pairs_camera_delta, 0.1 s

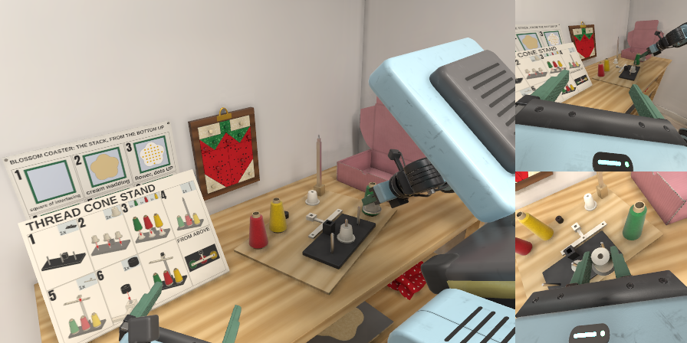R 328 80 992, -27 34 90, 90 -23 36, 34. L -90 191 499, 17 -34 92, 96 25 -8, 110. Base. Camera 633, -8 -91 -40

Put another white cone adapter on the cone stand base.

R: position x=-1 y=-1 z=+2 grip=-34 | L: position x=+0 y=+0 z=+0 | base forward=+0 left=+0 turn_left=+0.0
